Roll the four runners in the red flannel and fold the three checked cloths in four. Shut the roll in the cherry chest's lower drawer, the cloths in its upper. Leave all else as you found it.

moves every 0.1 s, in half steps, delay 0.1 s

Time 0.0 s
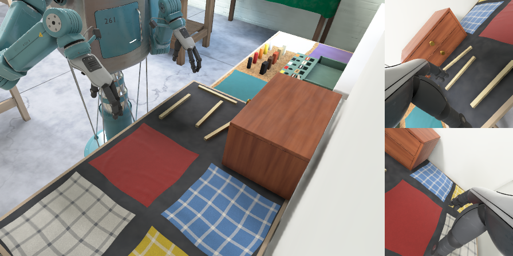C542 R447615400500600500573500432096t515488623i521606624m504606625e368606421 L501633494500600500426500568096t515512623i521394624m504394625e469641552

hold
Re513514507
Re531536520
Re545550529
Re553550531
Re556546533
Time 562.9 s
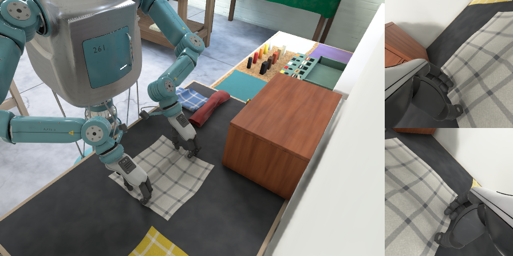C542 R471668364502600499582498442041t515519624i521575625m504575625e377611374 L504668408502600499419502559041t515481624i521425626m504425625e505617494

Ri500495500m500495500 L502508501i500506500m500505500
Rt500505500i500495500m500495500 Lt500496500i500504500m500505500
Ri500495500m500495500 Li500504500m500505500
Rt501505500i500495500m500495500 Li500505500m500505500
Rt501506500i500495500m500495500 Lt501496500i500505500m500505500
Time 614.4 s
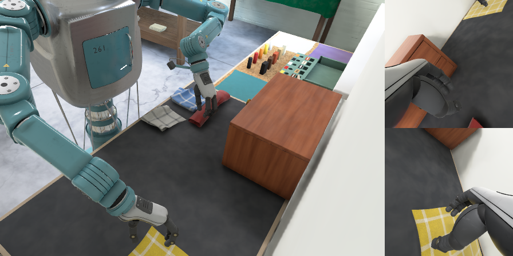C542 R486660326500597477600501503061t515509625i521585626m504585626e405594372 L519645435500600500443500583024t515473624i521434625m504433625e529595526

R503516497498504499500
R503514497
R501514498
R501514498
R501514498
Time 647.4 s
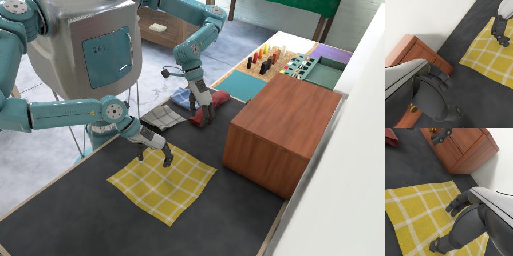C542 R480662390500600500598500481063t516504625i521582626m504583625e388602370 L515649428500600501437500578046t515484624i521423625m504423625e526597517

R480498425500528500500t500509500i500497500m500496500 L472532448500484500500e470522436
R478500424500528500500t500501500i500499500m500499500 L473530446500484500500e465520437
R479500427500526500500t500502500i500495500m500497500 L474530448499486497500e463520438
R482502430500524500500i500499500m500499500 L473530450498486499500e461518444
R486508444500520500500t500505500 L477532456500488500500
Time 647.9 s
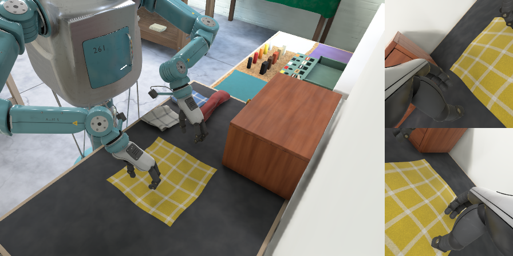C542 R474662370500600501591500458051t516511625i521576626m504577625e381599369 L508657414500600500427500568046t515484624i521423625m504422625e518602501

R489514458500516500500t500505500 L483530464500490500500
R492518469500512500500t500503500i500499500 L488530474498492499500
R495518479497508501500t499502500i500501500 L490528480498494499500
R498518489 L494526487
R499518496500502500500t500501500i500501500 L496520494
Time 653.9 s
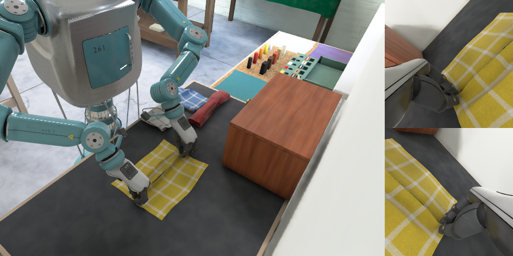C542 R472668360500600500585500447000t514535625i521548625m505549625e381602370 L504668405500600500422500562000t515464625i522450625m504451625e507608490

hold
hold
hold
R501504498 L504504499
R501498498 L504498499
R501488496 L504488499
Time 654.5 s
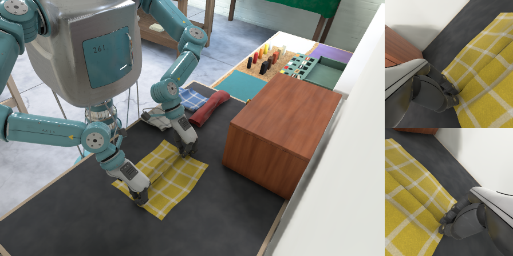C542 R473668360500600501585500447000t514535625i521548625m505549625e381602370 L504668405500600500422500562000t515464625i522450625m504451625e507608490

R501476496 L503476499
R503468499 L503470499
R503468499 L503468499
R503470499 L503470499
R501472498 L503472499
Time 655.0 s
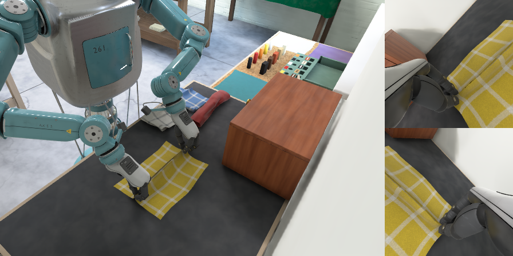C542 R473661359500600500585500447000t514535625i521548625m505549625e380599369 L505661405500600500422500562000t515464625i522450625m504451625e509606490

R501478498 L502478501
R503486499 L502486501
L500494500
hold
hold
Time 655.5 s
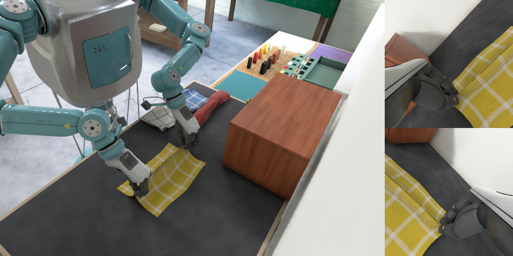C542 R474657359500600500585500447000t514535625i521548625m505549625e380597369 L505657405500600500422500562000t515464625i522450625m504451625e510603490

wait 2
R501494498 L503496499
R503488497499500497500 L505488498499500497500
R506476496497500497500 L508476494
R506468494495500496500 L508470494498498495500e506478496
R509464493496500494500 L511464493496498494500
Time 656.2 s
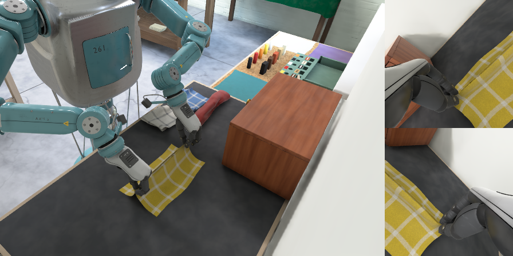C542 R474653359502600499585498447000t514535625i521548625m505549625e380597369 L507653404501600499422502562000t515464625i522450625m504451625e510602490

R511464493498500495500 L511462493496500494500
R512464491496500494500 L514464490496500494500
R514466490494500492500 L515466488496500494500
R517468487495500490500 L517468487494500492500
R520470486495500490500e505488498 L520470486493500491500
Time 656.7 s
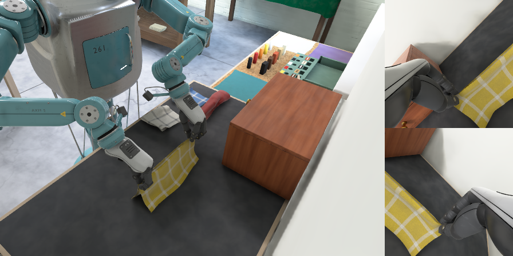C542 R478644356508600495584491447000t514535625i521548625m505549625e380594368 L510644401507600495422509561000t515464625i522450625m504451625e511597489

R521474484494500492500 L522474486493500491500
R520476486493500491500 L522476486493500491500
R516482491494500492500 L517480489494500492500
R511486493 L511486493
R506494496499500497500 L505494498499500497500
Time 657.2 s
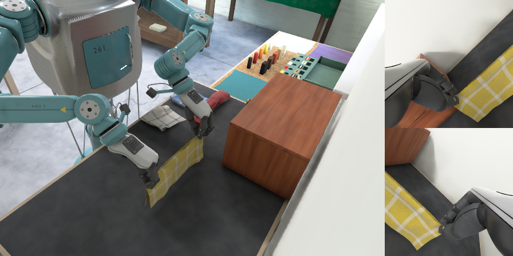C542 R483638352515598490583482448000t514535625i521548625m505549625e382593368 L515637397515598489423518561000t515463625i522450625m504451625e512594488

hold
R500500500
hold
hold
hold
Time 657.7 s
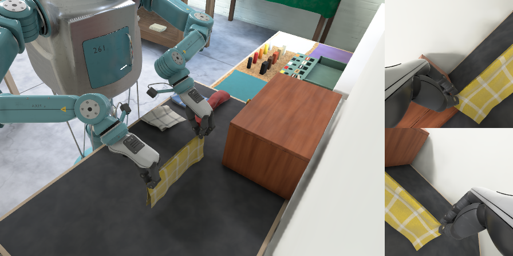C542 R484637352516598490583481448000t514535625i521548625m505549625e382593368 L516637397515598489423519561000t515463625i522450625m504451625e512594488

hold
hold
hold
hold
hold
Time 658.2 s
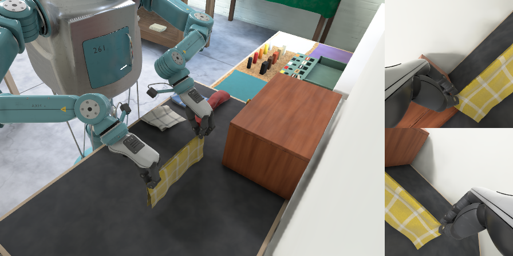C542 R484637352516598490583481448000t514535625i521548625m505549625e382593368 L516637397515598489423519561000t515463625i522450625m504451625e512594488

hold
hold
hold
hold
hold
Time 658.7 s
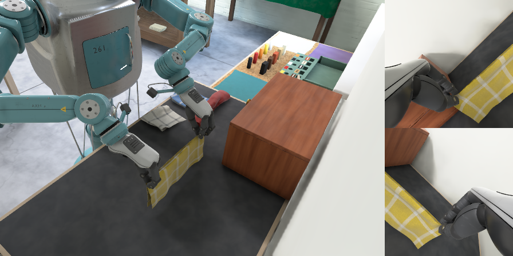C542 R484637352516598490583481448000t514535625i521548625m505549625e382593368 L516637397515598489423519561000t515463625i522450625m504451625e512594488

hold
hold
hold
hold
hold
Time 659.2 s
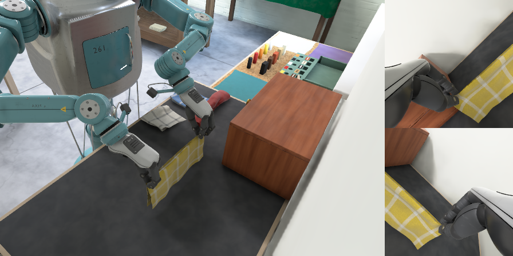C542 R484637352516598490583481448000t514535625i521548625m505549625e382593368 L516637397515598489423519561000t515463625i522450625m504451625e512594488

hold
R495504502499500497500 L497506503498500499500
R492510506 L492512506497500497500
R487520508498500495500 L486520510496500494500
R481526510494500492500 L483524513494500494500
R475530517494500492500 L478528515494500494500
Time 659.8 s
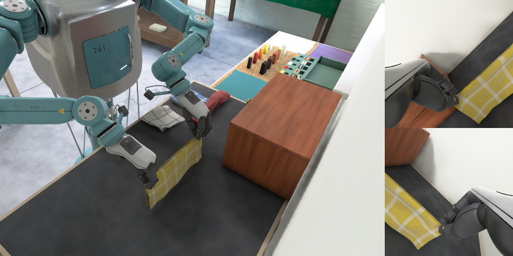C542 R482640353519597488582477448000t514535625i521548625m505549625e380594368 L514640399518597486423523560000t515463625i522450625m504451625e512596489

R472530520494500492500 L472530518494500492500e499516508
R469530521496500492500 L469530521496500492500e500516506
R469530521496500494500 L469530523496500494500e499520508
R469530523496500494500 L468530525496500494500e497522508
R466528524496500492500 L468526525496500494500
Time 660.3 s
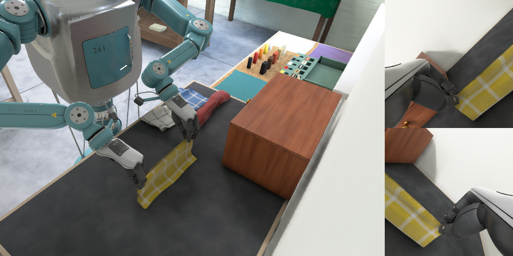C542 R474648359526595483581469449000t514535625i521548625m505549625e371598370 L506648404524595481425531559000t515463625i522450625m504451625e512601491

R464528523496500492500 L466528524496500494500
R467528522496500494500 L467528522496500492500
R469528523496500494500 L467528522496500492500
R469528523496500492500 L469528523496500494500
R469526521496500492500 L469528523496500494500
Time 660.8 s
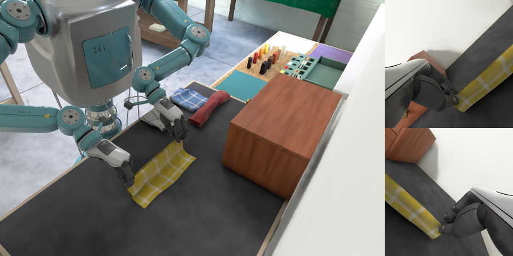C542 R466655365532593480578462451000t514535625i520548625m505549625e362601372 L498655410530593477427537557000t515463625i522450625m504451625e510607493

R469526521496500494500 L469526521496500494500e488518498
R469526521496500494500 L469524521496500494500e488516498
R469526521498500495500 L469526521496500494500e485520499
R470524519498500495500 L470524519496500494500e485520499
R472522518497500497500 L474520519
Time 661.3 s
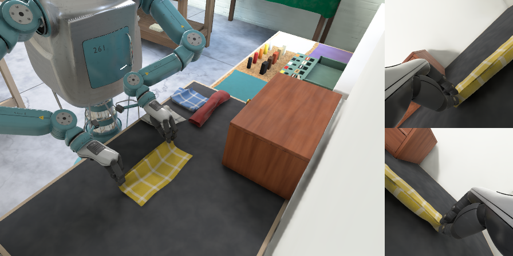C542 R458662370537590477576456452000t514535625i520548625m505549625e355603375 L490662416535590473429544556000t515463625i522450625m504451625e507613493

R477516517497500497500 L477516517499500497500
R479512516 L479512516
R481510512 L480510514499500497500
R481510512 L481510512
R486508510 L486508510
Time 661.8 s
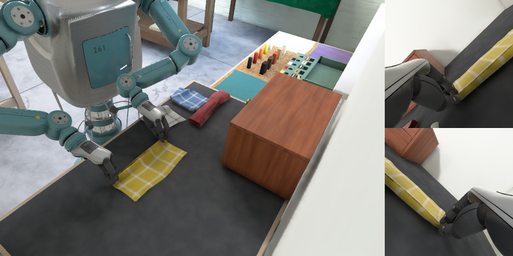C542 R452665374539589475575454453000t514535625i520548625m505549625e351603377 L484665420537589472431546555000t515463625i522450625m504451625e504617493

R490506505501500498500 L492506506
L497504503
R498502499
hold
L500500500
R500500500 Li498510496
Rt502512496i500497499m500501499 Lt501491497i499504498m500498499
Rt501501498i501511502m499510500 Lt501501499i500493500m500489500
